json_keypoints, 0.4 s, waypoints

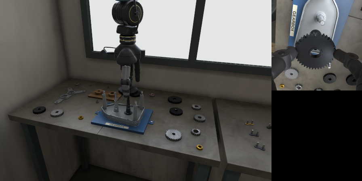R 554 249 156, 1 1 -100, 71 71 1, 68, tips 0 -49 176, 30 95 176, 0 42 178, -30 95 176. Camera 147 -300 463, 57 70 -43, 78 -63 1
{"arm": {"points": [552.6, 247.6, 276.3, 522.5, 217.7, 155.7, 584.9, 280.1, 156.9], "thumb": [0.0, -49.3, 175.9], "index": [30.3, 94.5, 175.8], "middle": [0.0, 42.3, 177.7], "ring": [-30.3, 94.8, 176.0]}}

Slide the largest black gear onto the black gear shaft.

{"arm": {"points": [550.6, 247.1, 226.7, 527.8, 222.4, 105.8, 579.9, 274.5, 107.8], "thumb": [0.0, -25.1, 171.1], "index": [30.3, 94.5, 175.7], "middle": [0.0, 7.2, 167.4], "ring": [-30.3, 94.7, 176.1]}}
